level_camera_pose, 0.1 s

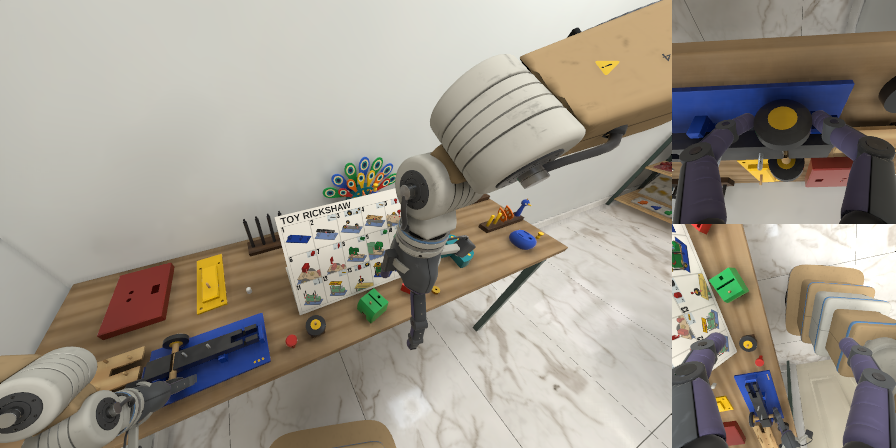R 107 356 203, 0 100 -1, 16 -1 -99, 114, tips 0 -66 147, 0 64 149. L -368 602 136, -16 90 40, -93 0 -37, 54, tips 0 35 145, 0 -36 146. Base. Head -7 41. Camera 1402, 0 66 75, 100 0 0
R527589301500600499516499401114t500500500i500500500 L408651284484590540407500463054t500500500i500500500 B500500500 E500500

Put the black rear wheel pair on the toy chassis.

R523601307499600500509500400105t500504501i500495501 L408648284484590540407500463077t500514500i500487500
